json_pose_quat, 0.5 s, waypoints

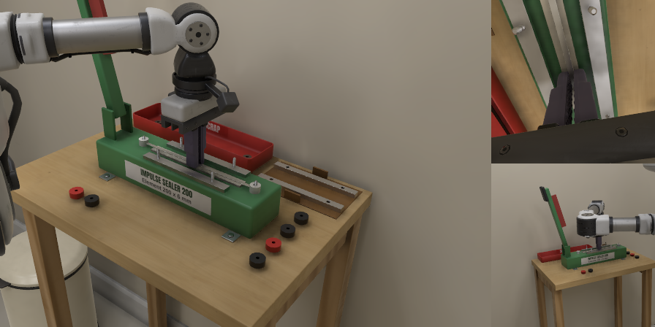R 707 51 78, 0 0 -100, -99 16 0, 5. Base. Camera 76 -327 487, 79 36 -49, 43 -90 5
{"arm": {"position": [0.707, 0.051, 0.078], "rotation": [0.000, 0.647, -0.762, 0.003], "gripper": 0.005}, "base": [0.000, 0.000, 0.000]}

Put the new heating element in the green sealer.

{"arm": {"rotation": [-0.001, 0.647, -0.763, -0.001], "gripper": 0.016}}
